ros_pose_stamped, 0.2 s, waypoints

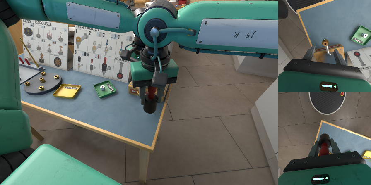R 391 111 226, 0 1 -100, -55 83 1, 40. L 523 196 187, 0 0 -100, 36 93 0, 66. Camera 131 35 508, 67 29 -69, 40 -92 0
right_pose: {position: {x: 0.3915, y: 0.1114, z: 0.2261}, orientation: {x: 0.288, y: -0.958, z: -0.005, w: 0.001}}
right_gripper: {position: 0.0397}
left_pose: {position: {x: 0.5231, y: 0.1961, z: 0.1865}, orientation: {x: -0.182, y: -0.983, z: -0.001, w: 0.002}}
left_gripper: {position: 0.0658}

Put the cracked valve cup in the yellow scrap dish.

right_pose: {position: {x: 0.3916, y: 0.1111, z: 0.2262}, orientation: {x: 0.288, y: -0.958, z: -0.006, w: 0.001}}
right_gripper: {position: 0.0317}
left_pose: {position: {x: 0.5237, y: 0.1934, z: 0.1611}, orientation: {x: -0.196, y: -0.981, z: 0.001, w: -0.004}}
left_gripper: {position: 0.0644}
